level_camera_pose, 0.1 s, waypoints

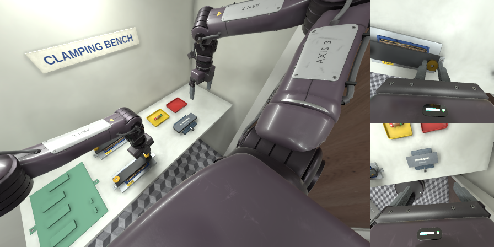R 78 383 512, 0 100 0, 74 0 67, 110. L -204 609 278, 0 100 0, 58 0 81, 27. Base. Camera 661, 0 78 63, 100 0 0
R520596378500600500574500567110 L449652319500600500558500581027 B500500500

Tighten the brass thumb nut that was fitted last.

R519596378500600500574500567110 L449652319500600500577500564000
